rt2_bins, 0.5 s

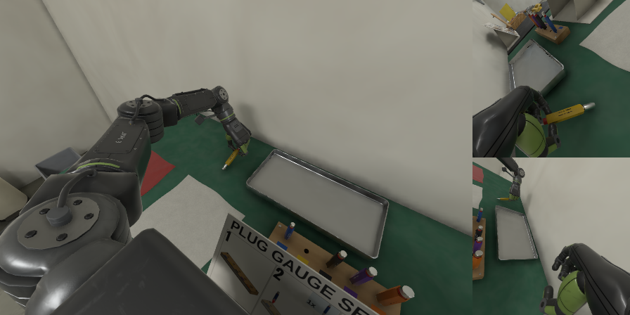R 433 -341 305, 11 13 -98, 63 76 18, 17, tips 17 24 106, 17 69 107, 6 43 74, -10 40 66, -22 39 59. L 520 366 41, 5 0 -100, 11 99 0, 6, tips 17 -32 106, 18 -62 108, 7 -44 66, -10 -42 59, -21 -41 53. Base. Camera 87 48 582, 55 41 -73, 60 -80 0

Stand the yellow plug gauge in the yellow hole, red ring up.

0 128 128 128 128 128 128 210 128 128 128 128 128 128 128 128 128 128 128 128 128 128 128 128 128 129 128 128 128 246 128 128 128 128 128 128 128 128 128 128 128 128 128 128 128 128 128 128
